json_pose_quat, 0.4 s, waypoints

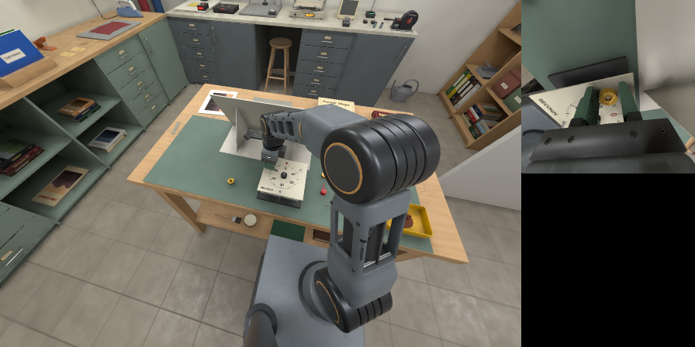R 422 247 98, 1 0 -100, 100 -7 1, 34. Camera 9 184 630, 55 14 -83, 25 -97 0
{"arm": {"position": [0.422, 0.247, 0.098], "rotation": [0.002, 0.731, 0.682, 0.002], "gripper": 0.034}}

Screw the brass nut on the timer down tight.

{"arm": {"rotation": [0.002, 0.568, 0.823, 0.000], "gripper": 0.020}}
